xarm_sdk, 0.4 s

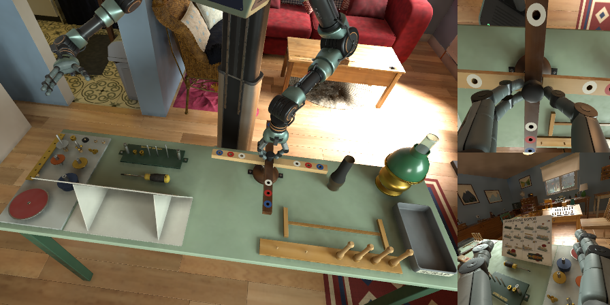R 488 -375 318, 60 79 -7, 78 -61 -17, 126, tips 0 -75 146, 12 74 147, -12 74 147. L 198 335 128, 0 1 -100, -43 90 1, 29, tips 0 24 145, 12 -23 146, -12 -22 146. Base. Camera 858 525 916, -56 -32 -76, -55 84 5
right.set_servo_cartesian([487.5, -375.4, 318.1, -112.1, -79.4, -15.4])
right.set_gripper_position(850)
right.move_thumb(0.0, -74.9, 145.6)
right.move_index(11.5, 73.7, 146.7)
right.move_middle(-11.5, 73.7, 146.7)
left.set_servo_cartesian([198.0, 335.2, 128.3, 179.7, 0.1, -154.4])
left.set_gripper_position(197)
left.move_thumb(0.0, 23.6, 145.2)
left.move_index(11.5, -23.2, 146.4)
left.move_middle(-11.5, -22.2, 146.4)
base.move(0.0, 0.0, 0.0)

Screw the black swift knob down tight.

right.set_servo_cartesian([487.2, -375.2, 318.3, -112.1, -79.5, -15.5])
right.move_index(11.5, 73.6, 146.8)
right.move_middle(-11.5, 73.6, 146.8)
left.set_servo_cartesian([197.2, 335.2, 127.6, 179.6, 0.0, -154.6])
left.set_gripper_position(274)
left.move_thumb(0.0, 29.7, 145.2)
left.move_index(11.5, -28.0, 146.3)
left.move_middle(-11.5, -28.6, 146.3)
base.move(0.1, 0.0, 0.0)
